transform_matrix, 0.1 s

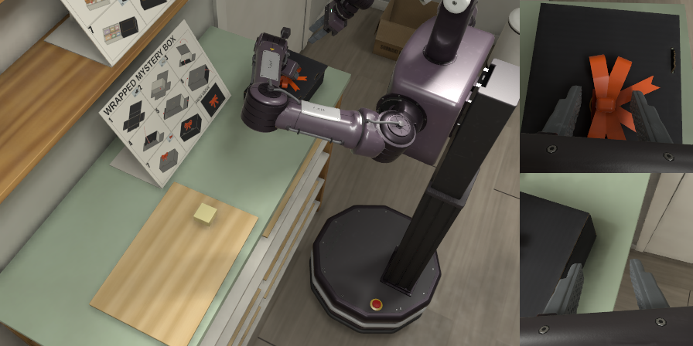R 488 -238 1029, 58 27 -77, 41 -91 -1, 47. L 485 -56 1008, -2 -57 -82, -100 3 0, 50. Base. Camera -48 1029 2192, 29 -49 -82, -86 -51 0
right matrix: 0.703 0.407 0.584 0.488 0.308 -0.913 0.266 -0.238 0.641 -0.007 -0.767 1.029; gripper: 0.047
left matrix: -0.021 -1.000 -0.016 0.485 -0.820 0.026 -0.572 -0.056 0.573 0.001 -0.820 1.008; gripper: 0.050
base: 0.000 0.000 0.000

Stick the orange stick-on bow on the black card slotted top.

right matrix: 0.703 0.407 0.584 0.488 0.309 -0.913 0.265 -0.237 0.641 -0.005 -0.768 1.029
left matrix: -0.021 -1.000 -0.015 0.485 -0.819 0.026 -0.573 -0.055 0.573 0.000 -0.819 1.008; gripper: 0.052
